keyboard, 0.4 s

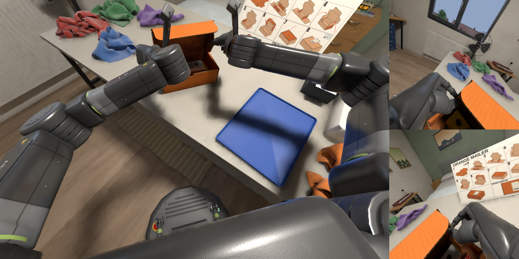R 84 313 554, -62 51 60, 70 2 72, 0, tips 16 41 124, 16 55 125, 7 45 63, -10 43 56, -22 41 51. L -123 313 480, 13 51 85, 99 -2 -13, 0, tips 16 -41 124, 17 -56 125, 6 -45 63, -10 -43 56, -22 -42 51. Base. Camera 1246, 3 88 48, 100 -4 0

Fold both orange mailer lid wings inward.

R> d10 f42 s15 i10 q3 j2 L> f42 s18 i9 e3 j4
